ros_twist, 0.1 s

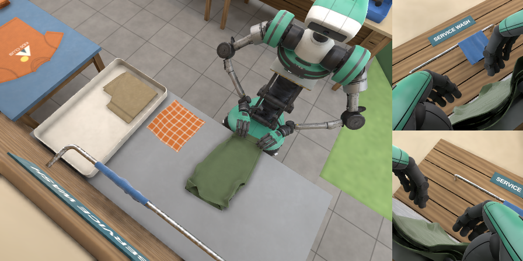R 519 -57 43, 78 35 -53, 48 21 85, 43, tips 15 18 124, 21 76 126, 4 76 125, -13 75 122, -28 77 109. L 514 48 38, 78 -34 -52, -48 20 -85, 60, tips 15 -8 125, 21 -82 125, 4 -83 125, -12 -83 122, -27 -84 109. Base. Camera 1137 -59 1234, -37 -18 -91, -56 83 6

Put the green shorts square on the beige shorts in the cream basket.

right_twist: {linear: {x: 0.001, y: -0.001, z: -0.009}, angular: {x: 0.00, y: 0.00, z: 0.00}}
right_gripper: {position: 0.031}
right_thumb: {thumb_x: -0.003, thumb_y: 0.085, thumb_z: -0.015}
right_index: {index_x: 0.000, index_y: -0.054, index_z: -0.007}
right_middle: {middle_x: 0.000, middle_y: -0.034, middle_z: -0.017}
right_ring: {ring_x: 0.000, ring_y: -0.013, ring_z: 0.000}
right_little: {little_x: 0.000, little_y: -0.015, little_z: 0.000}
left_twist: {linear: {x: -0.005, y: 0.002, z: -0.001}, angular: {x: 0.00, y: 0.00, z: 0.00}}
left_gripper: {position: 0.050}
left_thumb: {thumb_x: 0.000, thumb_y: -0.032, thumb_z: -0.001}
left_index: {index_x: 0.000, index_y: 0.027, index_z: 0.000}
left_middle: {middle_x: 0.000, middle_y: 0.016, middle_z: 0.000}
left_ring: {ring_x: 0.000, ring_y: 0.028, ring_z: 0.000}
left_little: {little_x: 0.000, little_y: 0.025, little_z: 0.000}
cmd_vel: {linear: {x: 0.000, y: 0.000}, angular: {z: 0.00}}
